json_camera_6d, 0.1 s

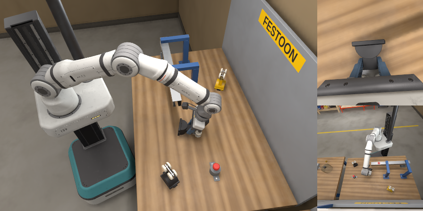R 151 110 1035, -29 54 79, 18 -78 59, 35. Base. Camera 1714, -6 -62 -78
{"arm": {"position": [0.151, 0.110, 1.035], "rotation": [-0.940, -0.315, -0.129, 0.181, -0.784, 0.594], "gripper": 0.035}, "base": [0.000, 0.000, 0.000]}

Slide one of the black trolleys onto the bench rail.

{"arm": {"position": [0.151, 0.104, 1.026], "rotation": [-0.942, -0.313, -0.123, 0.181, -0.781, 0.598], "gripper": 0.024}, "base": [0.000, 0.000, 0.000]}
